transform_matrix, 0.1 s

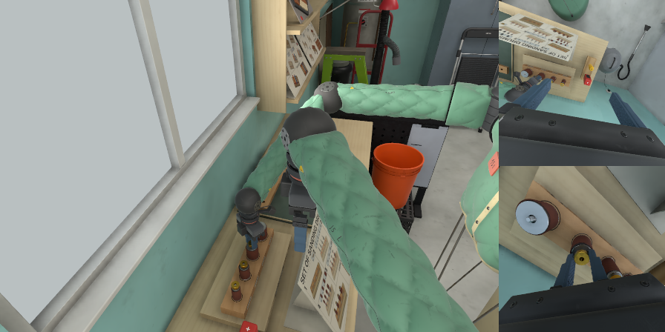R 829 42 146, 0 0 -100, -75 66 0, 26. L 619 319 583, 0 0 -100, 0 100 0, 110. Base. Camera 581 770 1058, 25 -77 -59, -96 -26 -6
right matrix: -0.656 -0.754 0.004 0.829 -0.754 0.656 0.004 0.042 -0.006 -0.001 -1.000 0.146; gripper: 0.026
left matrix: -1.000 -0.001 -0.002 0.619 -0.001 1.000 0.000 0.319 0.002 0.000 -1.000 0.583; gripper: 0.110
base: 0.000 0.000 0.000

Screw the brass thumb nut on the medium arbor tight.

right matrix: -0.891 -0.454 0.004 0.829 -0.454 0.891 0.001 0.041 -0.004 -0.001 -1.000 0.146; gripper: 0.000
left matrix: -1.000 -0.001 -0.003 0.619 -0.001 1.000 0.000 0.319 0.003 0.000 -1.000 0.583
